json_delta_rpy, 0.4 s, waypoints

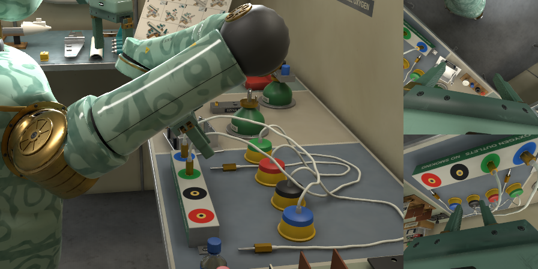R 423 -198 144, 47 -30 -83, 55 83 2, 39. L 459 165 248, 0 0 -100, 0 100 0, 110. Base. Camera -196 -869 590, 61 67 -42, 74 -67 2

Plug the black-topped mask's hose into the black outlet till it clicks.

{"right": {"position": {"x": -4.2, "y": -86.6, "z": -16.8}, "rotation": {"roll": 16.5, "pitch": 23.0, "yaw": 2.1}}, "left": {"position": {"x": -0.2, "y": 0.4, "z": -0.2}}, "base": {"forward": 0.0, "left": -0.1, "turn_left": 0.0}}
